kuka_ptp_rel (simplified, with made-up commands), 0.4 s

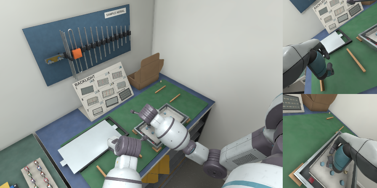R joints 27 -6 -17 102 -42 -115 73, 618 -132 884, 0 1 -100, 26 -97 -1, 0, tips 25 44 133, 27 71 136, 9 56 79. L joints 33 43 -35 126 23 -86 48, 575 184 949, 0 0 -100, -100 1 0, 6, tips 24 -39 133, 26 -77 135, 8 -54 93. Torso joints 551. Base. Camera 162 448 1783, 52 -54 -65, -71 -70 1

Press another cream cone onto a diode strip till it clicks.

R: PTP_REL {A1 0.07, A2 0.03, A3 0.02, A4 0.08, A5 -0.04, A6 -0.10, A7 -0.13}
L: PTP_REL {A1 -0.07, A2 0.08, A3 0.07, A4 0.00, A5 0.07, A6 0.11, A7 -0.01}
L: GRIP(6.6)
